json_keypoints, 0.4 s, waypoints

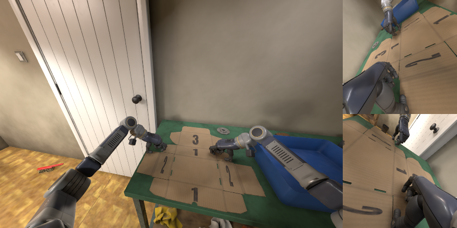R 613 -149 5, 2 9 -100, 33 94 9, 29, tips 16 17 107, 16 78 107, 6 44 74, -10 40 66, -22 39 59. L 584 198 5, 2 -9 -100, -34 94 -9, 29, tips 16 -17 107, 16 -78 107, 6 -44 74, -10 -40 66, -22 -39 59. Base. Head 12 27. Camera 124 18 508, 87 18 -46, 20 -98 0
{"right": {"points": [611.5, -160.2, 124.9, 605.3, -172.3, 3.2, 621.4, -126.3, 7.7], "thumb": [15.9, 16.7, 106.8], "index": [16.1, 77.6, 107.4], "middle": [6.0, 43.7, 74.0], "ring": [-9.7, 40.0, 65.9], "little": [-21.7, 39.2, 59.5]}, "left": {"points": [581.8, 208.5, 124.2, 575.5, 220.9, 2.5, 592.1, 174.9, 6.8], "thumb": [15.9, -16.6, 106.8], "index": [16.1, -77.6, 107.4], "middle": [6.2, -43.8, 73.9], "ring": [-9.6, -40.2, 66.0], "little": [-21.6, -39.2, 59.5]}, "base": [0.0, 0.0, 0.000], "head": [0.201, 0.474]}

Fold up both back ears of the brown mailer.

{"right": {"points": [614.3, -197.4, 96.5, 613.1, -209.6, -25.5, 617.4, -160.0, -20.2], "thumb": [15.5, 15.1, 106.6], "index": [16.2, 77.7, 107.3], "middle": [6.0, 43.7, 74.1], "ring": [-9.7, 40.1, 66.0], "little": [-21.6, 39.2, 59.6]}, "left": {"points": [610.4, 175.3, 95.2, 609.4, 187.0, -26.8, 614.5, 137.7, -21.4], "thumb": [15.8, -16.5, 106.7], "index": [16.2, -77.7, 107.3], "ring": [-9.7, -40.2, 66.0], "little": [-21.5, -39.2, 59.6]}, "base": [-0.2, 0.3, 0.002]}
